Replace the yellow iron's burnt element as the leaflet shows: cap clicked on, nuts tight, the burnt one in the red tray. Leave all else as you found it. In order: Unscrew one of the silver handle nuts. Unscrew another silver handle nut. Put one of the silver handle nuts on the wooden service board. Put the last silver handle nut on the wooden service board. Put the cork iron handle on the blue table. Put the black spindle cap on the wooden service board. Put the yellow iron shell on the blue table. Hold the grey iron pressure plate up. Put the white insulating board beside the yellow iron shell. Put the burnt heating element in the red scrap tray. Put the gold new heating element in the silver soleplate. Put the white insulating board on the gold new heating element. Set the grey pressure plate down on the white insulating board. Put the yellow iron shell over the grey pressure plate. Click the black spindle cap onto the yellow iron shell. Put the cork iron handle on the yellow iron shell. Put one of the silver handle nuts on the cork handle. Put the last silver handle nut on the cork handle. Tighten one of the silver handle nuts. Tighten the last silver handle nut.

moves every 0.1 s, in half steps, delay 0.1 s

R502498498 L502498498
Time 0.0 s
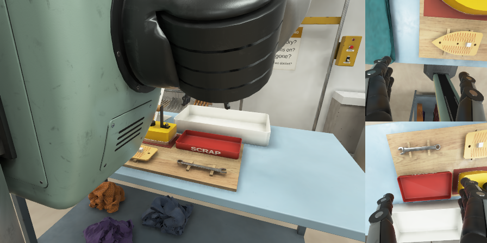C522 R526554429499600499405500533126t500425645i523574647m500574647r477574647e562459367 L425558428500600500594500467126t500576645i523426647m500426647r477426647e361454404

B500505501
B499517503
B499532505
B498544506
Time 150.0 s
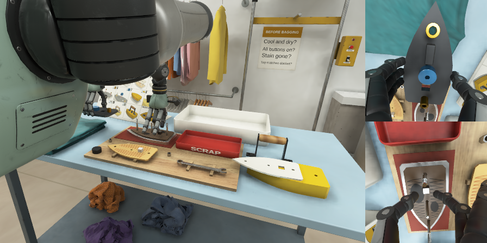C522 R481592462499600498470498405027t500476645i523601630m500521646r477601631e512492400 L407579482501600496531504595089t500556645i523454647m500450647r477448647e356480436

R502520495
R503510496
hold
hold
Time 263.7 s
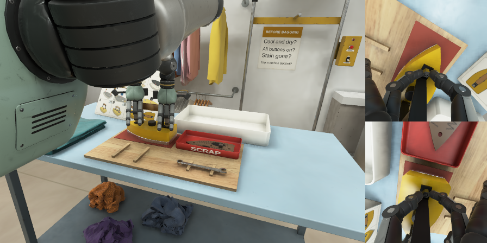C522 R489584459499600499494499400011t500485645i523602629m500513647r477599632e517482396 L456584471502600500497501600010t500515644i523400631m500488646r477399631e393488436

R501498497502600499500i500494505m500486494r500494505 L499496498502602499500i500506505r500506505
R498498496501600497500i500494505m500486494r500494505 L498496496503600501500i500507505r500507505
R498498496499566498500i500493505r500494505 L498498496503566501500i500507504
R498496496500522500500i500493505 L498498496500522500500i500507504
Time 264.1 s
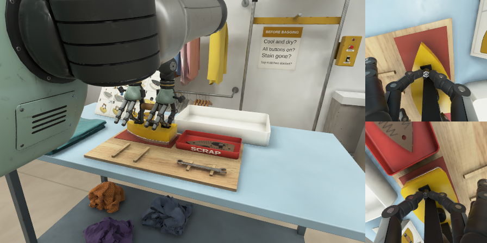C522 R489585459500600499429499429009t500486644i523596635m500512646r477594637e519488396 L456584471501600500564499577009t500514644i523407637m500488646r477407637e394484435

Li500507504r500504502
R501498497t500509497i500494504r500498501 L498498496500500500500i500507504r500505503
Rr500498501 Li500507504r500505503
R500498496500498500500t500507497i500497502m500490496 L498498496500498500500t500494498i500504502m500509497
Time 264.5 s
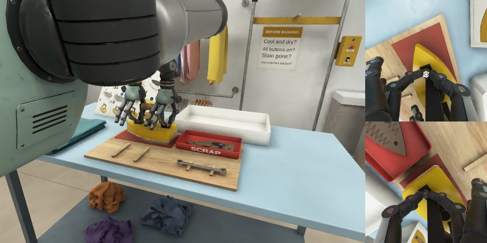C522 R489585459499600499423499436009t500486644i523589640m500512646r477589640e520489396 L456584471501600500571499570009t500514644i523416642m500488646r477414641e395483434

R500498496500484500500t500502499i500501499m500496499r500501500 L498498496500484500500t500498499i500499499m500503499r500499499
R499498498500466500500t500499500i500504498m500501500 L499498498500464500500t500501500i500496498m500499500r500497498
R499498498500434500500e484482504 L499498498500432500500
R499498498500410500500t500499500m500501500 L499498498500412500500t500501500m500499500e500522504
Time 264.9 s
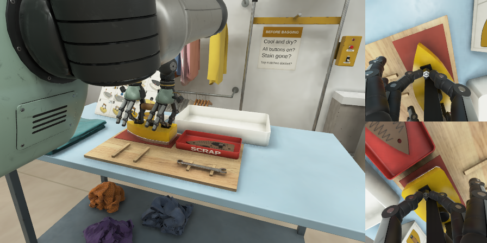C522 R490585459499600499428499430009t500485644i523586642m500512646r477588640e519488396 L456584471501600500565499576009t500515644i523419643m500488646r477416643e394484435

R499496498500438500500t500499500m500501500 L498498496499438498500t500501500m500499500
R499498498500478500500t500497500m500501500 Lt500501500
Rm500501499
R498498496
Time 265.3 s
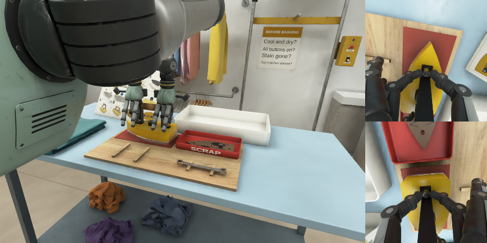C522 R490584459500600499468499405013t500484645i523590640m500515647r477589640e518484396 L456584471502600500523500597013t500517645i523415642m500486646r477414641e393487436

R498498496501492502500t500501500i500513489m500498500r500514489 L499498498500492500500t500501500i500483487r500484488
R499498498501454502500t500504500m500496500 L499498498500454500500m500504500
R499498498500418500500 L499498498500418500500i500485489
R499496498500430500500t500504500m500501500 L499498498498430501500
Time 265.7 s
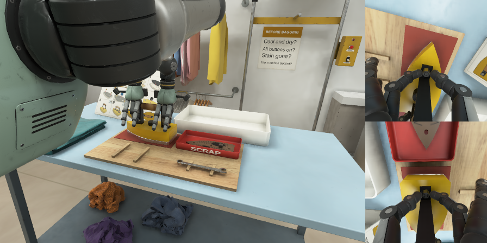C522 R490585459499600499475499403015t500482645i523594636m500515646r477594636e518483396 L456584471502600500516500599014t500517645i523408637m500485646r477407637e393488436

R499498498500470500500t500501499i500502499m500497499 L497498499498468501500t500497499i500498499m500503498r500499499
R499498498500518500500t500504498i500498502m500491497r500499501 L499498498500518500500t500493498i500505504m500508496r500504503
R498498496500556500500t500507497i500495505m500485494r500495504 L499500498502558499500t500490497i500506505m500513494r500506505
R499498498500580500500t500508497i500494505r500492506 L499498498503580501500i500506505r500506505
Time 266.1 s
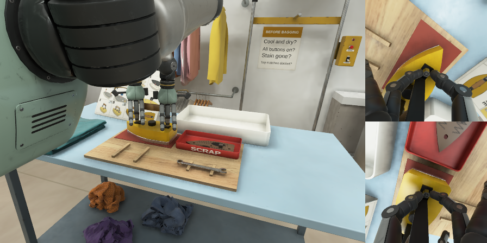C522 R489585459499600499512499401012t500485645i523603629m500514646r477602630e516482396 L456584471502600499479501598012t500517644i523397629m500487646r477398630e393490436

R499498498502590499500t500509497i500494505m500486494r500493506 L498498496503590501500i500506505m500513495r500506505e513474491
R499498498501600497500i500494505r500494505 L498498496502600499500i500506505r500507505
R499498498500600500500t500508497i500494505r500493505 L499496498500598500500i500507505r500507504
R499498498500566500500i500493505 L497498499500564500500t500492497i500506504r500507504
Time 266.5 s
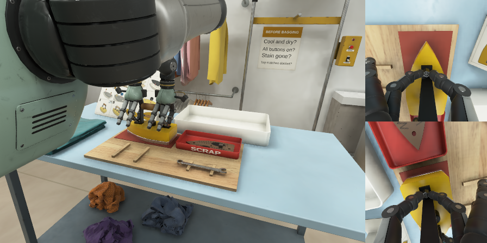C522 R490584459500600499445499417009t500486644i523596635m500512646r477595636e519487396 L456584471502600500548499588009t500515644i523405636m500488645r477406636e394485435

R499498498500524500500 L499498498500524500500r500507504
R498498496r500496502 Lt500494498i500504503m500510496r500506504
Ri500497502r500495503 Lt500497499i500504502m500506498r500506503
R499498498500496500500t500506498m500490496r500497502 L498498496502498499500t500498499i500502501m500503499r500503502
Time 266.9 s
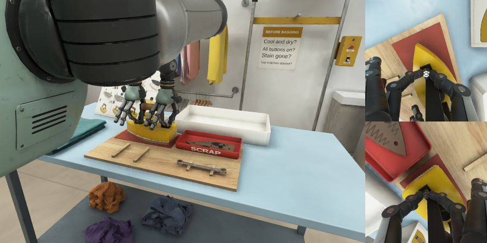C522 R490585459499600499423499437008t500486644i523589640m500512646r477588640e520489396 L456584471501600499571500570009t500515644i523411640m500488646r477414640e395483434

R499498498500484500500t500502499i500499500m500497499r500501500 L498498496502484499500t500499500i500499499m500501500r500499499
R498498496500466500500t500499500i500501499m500501500r500503498e488488504 L499498498500466500500t500500499m500501500r500496498
R498498496500434500500 L499498498498434501500t500501500m500500499
R499498498500412500500t500499500i500502499m500501500r500502498 L499498498498412501500m500499500
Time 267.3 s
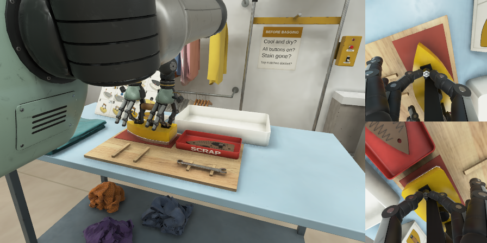C522 R490585459499600499428499430009t500485644i523587641m500513646r477587641e519488396 L456584471502600500565499576010t500516645i523413641m500487646r477417642e394483435

R499498498500438500500t500499500m500501500r500503498 L499500498500438500500t500501500m500499499
R499498498500474500500t500498500m500502500r500505496 L499500498500476500500t500502500
L498498496500496500500
Rr500505496 Lt500501500
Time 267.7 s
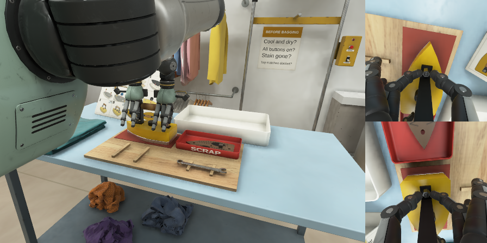C522 R489584459500600499469499405014t500483645i523589640m500515647r477585642e518484396 L456584471501600500523500597014t500517644i523412640m500485646r477414641e394487435

Ri500501499
R500498496500494500500t500501500i500513489m500499500r500518487 L499498498500492500500i500485489m500499501r500483488
R498498496500454500500t500504500m500496500 L499498498500454500500t500496501m500503501
R499498498500418500500 L499498498499420498500m500503501
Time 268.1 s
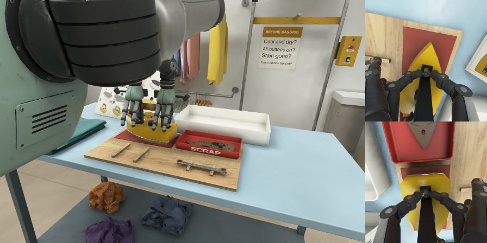C522 R490585459499600499471498404015t500482645i523591638m500516646r477587641e518484396 L456584471501600500521500598015t500518644i523410639m500485646r477411639e394487436

R499498498501430502500t500499500m500495500 L497498499499430498500m500504500r500495496
R499496498501470502500t500501499i500502499m500497498 L496500497500468500500t500499499m500502499
R501498497500518500500t500505498i500500501m500491496r500500499 L498500496501518502500t500496498i500501501m500507497r500501501
R499498498502556499500t500508497i500496504m500488494r500496503 L500500496501558502500t500493496i500504504m500513494r500505504
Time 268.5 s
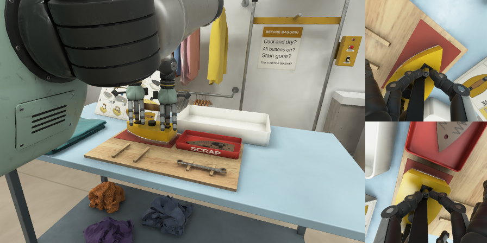C522 R490585459499600499513499401012t500483645i523602629m500513647r477601631e517482396 L456584472502600500477501597011t500515645i523398630m500486647r477397629e392490436

R499498498502580499500t500504499i500494505m500493498r500493505 L499498498500580500500t500491496i500506505m500515494r500508506e512476492
R499498498500592500500i500494505m500494498 L499498498502592499500i500507506m500513494r500507506
R499498498500602500500t500504499i500494505m500493498r500498501e500522504 L499496498502600499500t500491497i500506505m500513495r500506505
R499498498499602498500t500505498i500494505m500491496r500500499 L498498496502600499500i500506505r500507505
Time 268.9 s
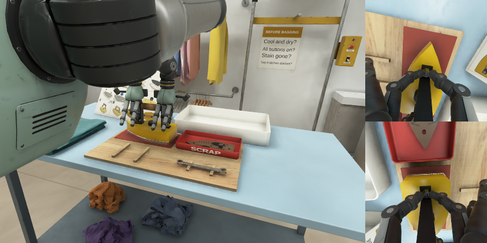C522 R490585459499600499462499408010t500485644i523598633m500513646r477591639e519486396 L456584471501600500530500595009t500514644i523403634m500488646r477404635e394486435

R498498496499564498500t500506498i500494505m500489496r500501499 L498496496500564500500i500506505
R498498496500524500500i500494504m500488495r500502499 L498496496500524500500
Rt500507497m500488495r500502498 L499498498t500493497i500503502m500511496r500505503
Rt500508497i500497502m500487495 Lt500496498m500506498r500505503
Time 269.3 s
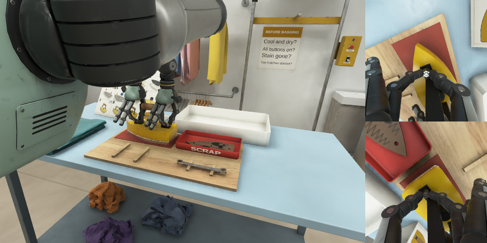C522 R490585459500600499423499437009t500485644i523591639m500512646r477586642e519488396 L456584471501600499571499570008t500514645i523410639m500488646r477411640e395483434

R499498498500496500500t500506498i500498501m500490496r500501499 L498498496500498500500t500498499i500499499m500504499r500503502
R499498498500484500500t500502499i500501500m500497499r500501499 L499498498500484500500t500499500i500498499m500502500r500499499
R499498498500466500500t500499500m500501500r500502499 L499498498500464500500t500499500m500500499r500497498
R499498498500434500500 L499498498500434500500t500501500r500497498
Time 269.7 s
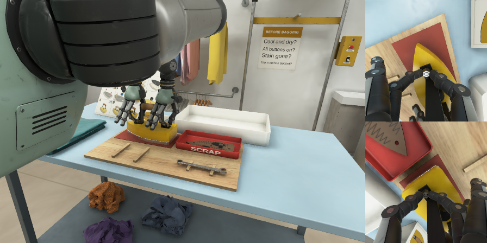C522 R490585459499600499426499433009t500485644i523588640m500512646r477584643e519488396 L456584471501600499568499574010t500515645i523413642m500487647r477414642e395483434

R499498498500412500500t500499500m500501500 L499498498500412500500m500500499
R499500498500436500500t500498500m500501500 L497500499500438500500t500501500m500499500
R500498496t500498500m500501500 L498498496500478500500t500502500m500498500
R500498496m500501499 Lt500503500
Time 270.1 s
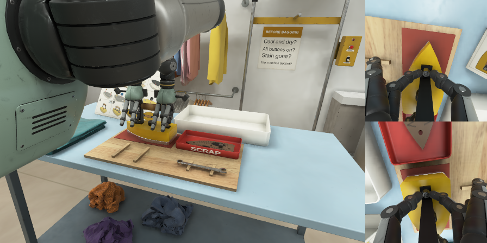C522 R489585459500600499467499406013t500484644i523590639m500514647r477586642e518485396 L456584472501600500525500597013t500516645i523411640m500486646r477412640e394487435

L499498498500500500500
Lt500501500i500499499r500498499
R499498498500492500500t500501501i500513490m500499501r500514489 L499500498500492500500t500498500i500487489m500501501r500486489
R499498498500454500500t500504500m500497501r500516487 L498498496500454500500t500495500m500504501
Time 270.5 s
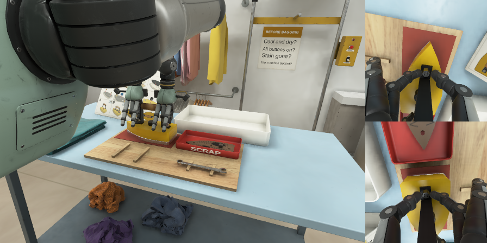C522 R490585459500600499468499405015t500482645i523590639m500515646r477586642e518485396 L456584472501600500523500597017t500519645i523411640m500484646r477411640e393487436

R499498498501418502500 L498498496500420500500t500495500m500504500r500489491
R499498498501430502500t500505500m500495500 L499498498499430498500t500495500m500506500
R499498498500468500500t500502499m500496498 L499500498500468500500t500498499i500498499m500504498
R498498496500518500500t500505498i500499500m500490496r500503497 L498498496500518500500t500495497i500502502m500509496r500502502
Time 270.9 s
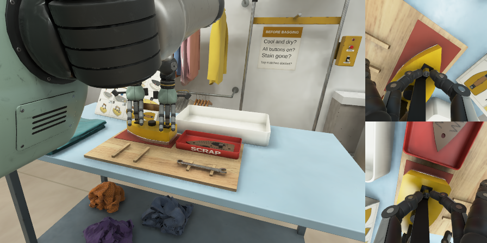C522 R490585459499600499506499400012t500484645i523600631m500514647r477597634e517482396 L456584471502600500485500599012t500516645i523399630m500486647r477399630e392490436

R498498496500558500500t500508496i500496503m500485493r500499501 L498498496500558500500t500492496i500505505m500515493r500506505
R499500498500580500500i500493505r500496503e500518504 L499498498500580500500t500491496i500506505e514480493
R499498498499590498500t500509497i500494504m500486494r500495504 L499498498503590501500t500491496i500506505r500506505
R498498496501600497500i500496503r500495504 L498496496502600499500t500491497i500506505r500506505
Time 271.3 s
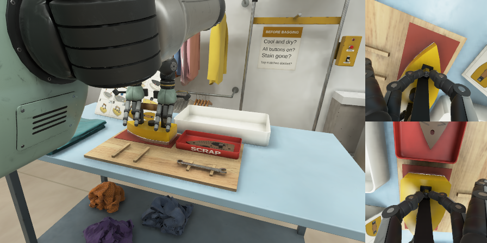C522 R490585459499600499478498403009t500486644i523594636m500512646r477596635e518484396 L456584471502600499514501599009t500515644i523401632m500488646r477402633e393488436

R498498496502600499500r500495504 L496498497502598499500i500506505r500507505
R499498498500564500500i500501499 L499498498500564500500i500507505r500507504
L499496498500524500500r500507504
R498498496500504500500 Lr500507504
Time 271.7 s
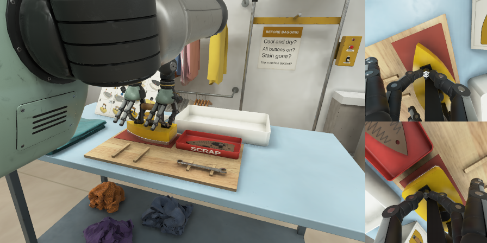C522 R490585459499600499424499435008t500486645i523589640m500512646r477590640e520489396 L456584471501600499570499571008t500514645i523408638m500488646r477410639e395483434

Li500503502r500507504
Li500503502r500507504
R498498496500496500500t500507497i500503498m500490496 L498498496500496500500t500493497i500502501m500511496r500504502
R499498498500484500500t500502499i500501499m500496499r500501500 L498498496500484500500t500498499i500499500m500504499r500499499
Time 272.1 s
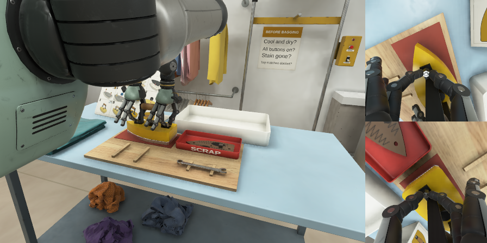C522 R490585459499600499422499437008t500486645i523585642m500512646r477587641e520489396 L456584471502600499571499570008t500514645i523412641m500488646r477417643e395483434

R499498498500464500500t500499500i500501500m500501500 L499498498500466500500t500501500m500499500r500496498
R499498498500432500500 L499498498500432500500
R499498498500412500500t500499500m500501500 L499498498500412500500t500501500i500499499
R499498498500438500500t500499500m500501500r500499501 L496498497500438500500t500501500m500500499
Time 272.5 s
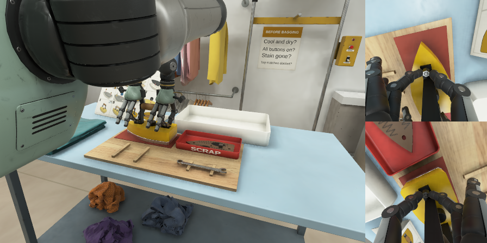C522 R489585459499600499436499423011t500485645i523584643m500513647r477587641e519487396 L456584471502600499557500582011t500515645i523412640m500487647r477416642e394485435

R498498496500476500500t500497500i500502499m500502500r500501500 L496500497500476500500t500503500m500498499
Rm500502500r500501499 Lt500503500
Rt500497500i500502499 Lt500503500m500498500
R501498497500494500500t500502500i500514489m500498500r500515488 L499498498500492500500t500498500i500486489m500501501r500483487
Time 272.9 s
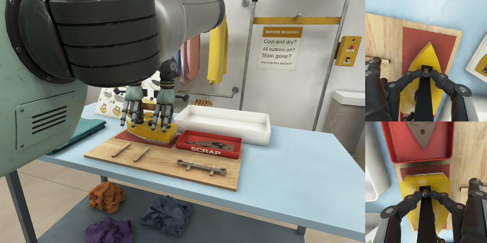C522 R489585459500600499468498405015t500482645i523587641m500515647r477588641e518485396 L456584471502600500523500597015t500518645i523411640m500485646r477415642e393488436

R499498498500454500500t500505500i500515488m500495500e487486502 L499498498500454500500t500495500m500503501
R499498498501418502500 L499498498500420500500t500495500m500504500r500485489
R499498498500430500500t500505500m500499500 L498498496500430500500t500495500m500506500
R499498498500470500500t500502499m500495498 L498498496500468500500t500499499m500504498
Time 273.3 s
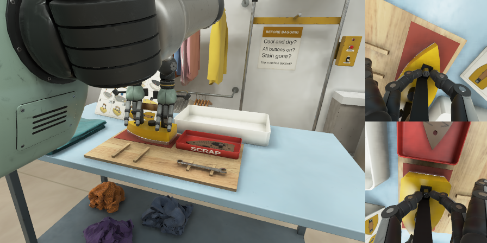C522 R489585459499600499500499400012t500484645i523596634m500514647r477597634e517482396 L456584472501600500491500600013t500516645i523399631m500485647r477400631e393490436

R499498498500516500500t500505497i500503498m500489495r500501499 L501498497500516500500t500495498i500502502m500509497r500503502e512496496
R501498497502556499500t500508496i500499501m500484493r500497502 L499498498500556500500t500492496i500505505m500514493r500506505
R501498497502580499500t500507497i500495504m500487495r500494505 L499498498500582500500t500491496i500506505m500515494r500506505
R499498498500592500500t500505498i500493506m500490496r500494504 L499498498500592500500t500490496i500506505r500506505
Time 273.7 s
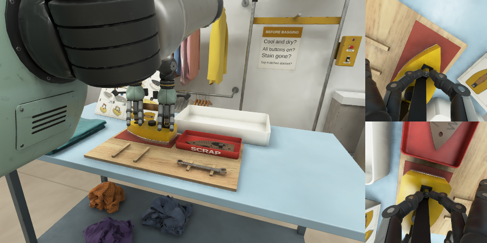C522 R489585459500600499494499400009t500486645i523599633m500512646r477597634e517483396 L456584471501600500497500600010t500515645i523399631m500487647r477400631e393489436

R499498498500602500500t500506497i500493505m500489495r500496503 L498496496502600499500i500506505r500506505
R498498496500600500500t500507497i500495504m500487494r500497502 L498496496502600499500i500507505r500507505e515472490
R498498496500564500500t500508497m500486494r500495503 L498498496502564499500r500507504
Rt500509497r500497502 Li500506504r500507504
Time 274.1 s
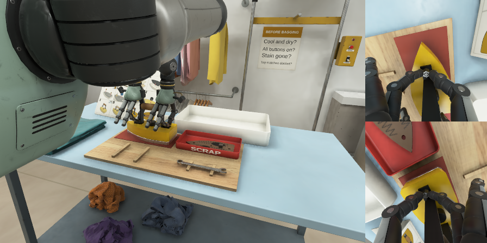C522 R489585459499600499436498423009t500485644i523590639m500512646r477591638e520489396 L456584471502600500556499583008t500514644i523405636m500488646r477406636e395484435

Rt500507498i500499500m500489496r500497501 L498496496500504500500i500506504r500507504
Rt500504499m500493498r500498501 Li500506503r500507504
Rt500503499i500500499m500495498r500499500 Li500504502r500507504
R500498496500498500500i500499500m500496499 L498498496500496500500t500493498i500501500m500511496r500504502
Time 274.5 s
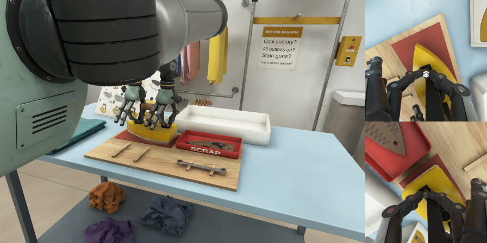C522 R489585459499600499423498436009t500485645i523588640m500512646r477586641e520489396 L456584471501600500572499570008t500514644i523414642m500488646r477415642e395483434

R498498496500484500500t500501499i500501500m500498499 L499498498500484500500t500498499i500498499m500504499r500499499
R499498498500466500500t500500499i500500501m500500499 L499498498500464500500t500501500i500497499m500499500r500496498
R499498498500432500500t500499500e484482504 L499498498500432500500
R499498498500412500500i500499501m500501500 L499498498500412500500t500501500m500499500
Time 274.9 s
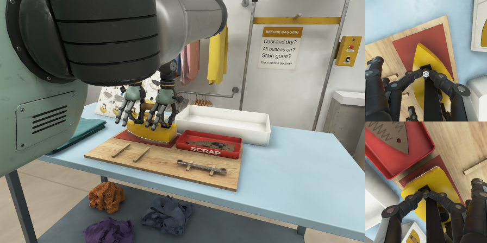C522 R490585459499600499431498427011t500484645i523589640m500513646r477586641e519489396 L456584471501600500562500579010t500515645i523414641m500487647r477417643e395484435

R499496498502438499500t500499500m500501500 L498498496500438500500t500501500r500499499
Rt500497500i500501499m500502500 Lt500503500m500498500
Ri500500499m500502500 Lm500498499
Rt500498500 L499500498500500500500t500503499i500499499
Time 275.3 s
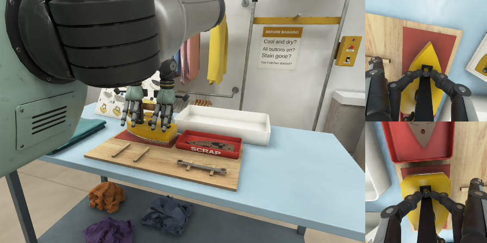C522 R489585459500600499468499405013t500483645i523588641m500514646r477586641e518485396 L456584471501600500523500597013t500516645i523413641m500486647r477415641e394487436

R500500496500492500500t500502500i500516488m500499500r500516488 L499498498500492500500t500498500i500485488m500503500r500483488
R499498498500454500500t500505500m500496500 L499498498499454498500t500495500m500504500
R499498498500418500500 L499498498499418498500t500496500
R499498498500430500500t500505500m500496500 L496498497500430500500t500496500m500501500r500494495e505516502
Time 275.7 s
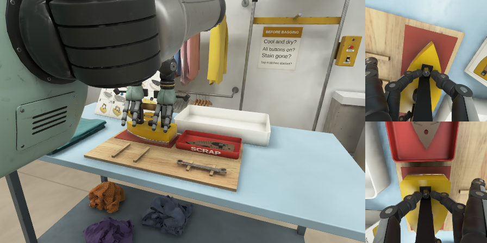C522 R490585459499600499482499402014t500483645i523595636m500515646r477597634e518484396 L456584471502600500509500600014t500517645i523403634m500486647r477404634e393488436

R499498498500470500500t500501499m500497499 L496498497500470500500t500498499m500505498r500498499
R501498497500518500500t500504498i500500499m500492497r500498502 L498498496500518500500t500495498i500503503m500510496r500503503e509488495
R498498496500556500500t500507497i500496503m500487494r500496504 L498500496500556500500t500492496i500506505m500515493r500506505
R498498496500580500500t500509496i500493505m500485493r500494505 L499498498501580502500m500514494r500506505
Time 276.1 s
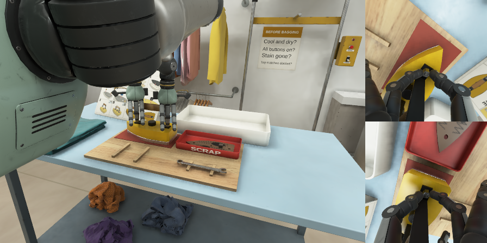C522 R490585459500600499507499400011t500485645i523601631m500514647r477602629e517482396 L456584471502600500484501599010t500515645i523398630m500487646r477398630e393489436

R499498498500592500500i500494505m500486494r500494505 L499498498502592499500t500491497i500506505r500506505
R499498498500600500500i500496503r500494505 L499496498502600499500t500492497i500506505r500506505
R499496498501600497500t500509497i500498501r500493505 L499496498502600499500i500507505r500507505
R498498496500564500500r500493505e497512504 L499498498502564499500i500507505r500507505
